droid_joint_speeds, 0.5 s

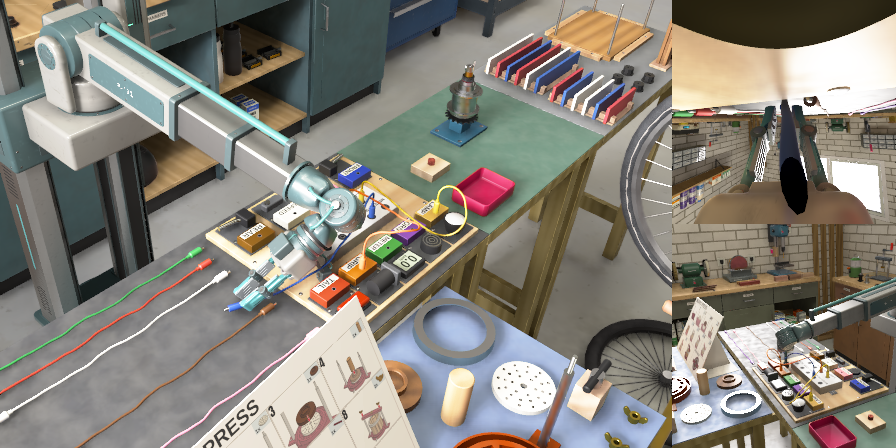R joints -4 82 119 111 -48 -105 -67, 663 -120 23, -30 -74 -60, 93 -37 0, 20. Torso joints 624. Camera 1369 -743 960, -49 60 -63, 75 66 5

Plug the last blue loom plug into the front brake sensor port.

[0.00, -0.01, 0.000, 0.000, 0.01, 0.01, 0.01, 0.90, 0.000]
